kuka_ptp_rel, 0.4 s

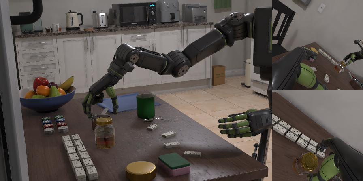R joints 54 38 -13 55 13 -78 34, 612 -556 122, 0 0 -100, 67 -75 0, 76, tips 15 1 124, 23 92 126, 6 92 125, -10 40 66, -21 39 59. L joints 36 17 -63 87 1 -7 116, 505 -142 108, 1 -98 -19, -99 2 -12, 96, tips 15 12 123, 21 -106 124, 4 -106 125, -13 -107 122, -28 -104 102. Torso joints 367. Camera 1690 157 507, -86 -46 -24, -46 89 -4

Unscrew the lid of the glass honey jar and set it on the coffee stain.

R: PTP_REL {A1 -0.18, A2 -0.68, A3 -0.25, A4 -0.45, A5 -0.48, A6 0.58, A7 0.59}
R: GRIP(76.3)
